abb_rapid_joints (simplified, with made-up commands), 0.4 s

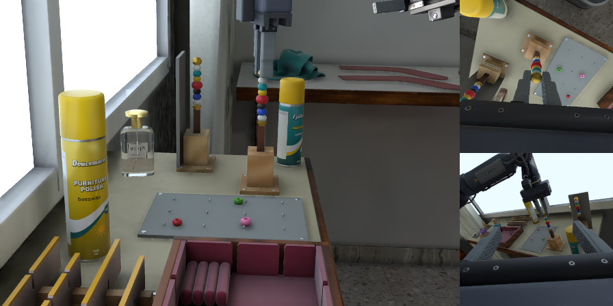R joints 76 -3 -6 140 64 93 39, 278 -301 310, 84 54 -7, 50 -82 -28, 110. L joints -20 75 54 47 116 -93 -103, 531 -142 205, 0 0 -100, -31 95 0, 16. Torso joints 498. Camera 561 888 374, 2 -96 -29, -100 -3 2
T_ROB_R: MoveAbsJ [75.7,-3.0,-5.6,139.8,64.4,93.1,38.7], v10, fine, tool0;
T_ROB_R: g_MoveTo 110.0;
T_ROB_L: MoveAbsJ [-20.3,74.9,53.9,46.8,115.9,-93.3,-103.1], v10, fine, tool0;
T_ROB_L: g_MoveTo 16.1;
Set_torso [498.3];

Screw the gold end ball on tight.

T_ROB_L: MoveAbsJ [-19.3,76.3,58.3,46.7,111.9,-95.1,-154.3], v50, fine, tool0;
T_ROB_L: g_MoveTo 0.5;
